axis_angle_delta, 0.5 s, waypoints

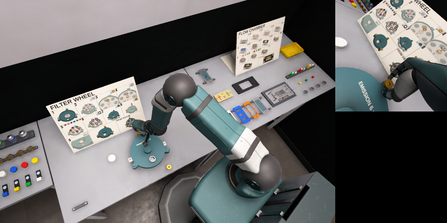R 542 104 900, 0 0 -100, 98 18 0, 16, tips 16 25 124, 17 69 125, 7 44 70. Base. Camera 178 338 1943, 31 -37 -88, -65 -75 9

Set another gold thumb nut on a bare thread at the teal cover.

position: -0.8 -0.1 1.4; rotation: -0.81 -0.06 -0.58 0.1; gripper: 2.1; thumb: -0.1 -0.5 0.1; index: -0.2 0.4 0.0; middle: -0.1 -0.1 0.4
base: 0.0 0.0 0.0
